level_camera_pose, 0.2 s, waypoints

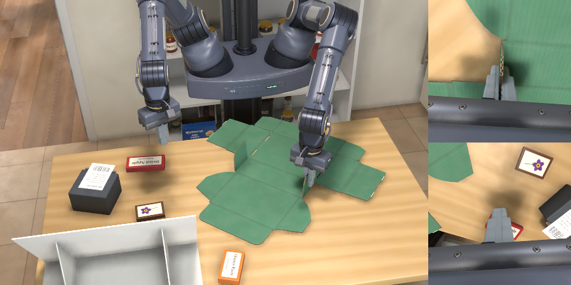R -200 1017 1293, 0 100 0, -83 0 -56, 0. L 224 1175 1265, 0 100 0, -83 0 56, 2. Base. Camera 1218, -3 62 78, 100 5 0
R450754573500600500417500444000 L556794566500600500417500556002 B500500500

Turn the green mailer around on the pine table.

L552794563500600500430500572000
